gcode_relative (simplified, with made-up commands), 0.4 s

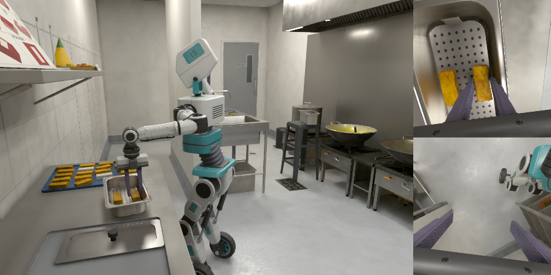R 233 -452 423, 0 0 -100, 0 100 0, 128. L 47 676 39, 0 0 -100, -69 -72 0, 37. Base. Camera -719 1567 555, 41 -88 -23, -91 -42 -1

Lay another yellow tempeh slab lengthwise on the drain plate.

T2 G91 G1 X11.8 Y-0.8 Z40.9 A0.0 B0.0 C-1.5 S40.7
